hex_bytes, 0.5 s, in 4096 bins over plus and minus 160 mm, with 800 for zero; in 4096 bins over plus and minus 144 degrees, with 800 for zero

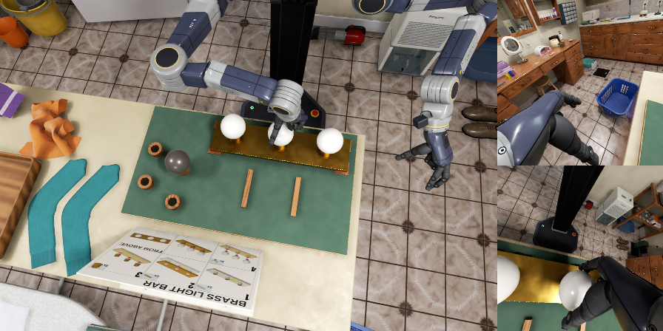R 49 900 423, -24 91 -35, 51 42 75, 96, tips 15 -8 124, 24 102 126, 6 102 125, -10 40 66, -21 39 59. L 422 879 282, -33 91 -27, -65 -1 76, 96, tips 15 11 124, 24 -102 126, 6 -104 125, -10 -40 66, -21 -39 60. Base. Camera 1895, -5 94 33, 100 6 0

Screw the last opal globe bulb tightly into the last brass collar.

80A7FE7FD7FF6EB5B3013800800800800800800800800800800800800800800800800800800800800800000800800800800800800800800800800800800800800800800800800
